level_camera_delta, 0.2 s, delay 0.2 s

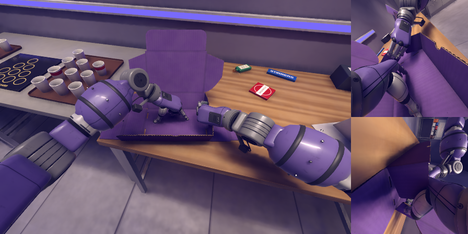R 116 426 403, 6 48 88, -100 1 6, 0, tips 15 34 123, 21 46 123, 3 46 123, -12 47 120. L -14 465 386, 1 100 5, -99 2 -12, 79, tips 15 19 119, 15 -108 123, 6 -44 74, -10 -40 66. Base. Head 0 49. Camera 475, 0 76 65, 100 0 0

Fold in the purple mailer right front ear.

R495524494480497501500t505530486i498487493m503491495r500498499 L500512497498501502497t503498501i503498499m500500500r500500499 B500500500 E500500
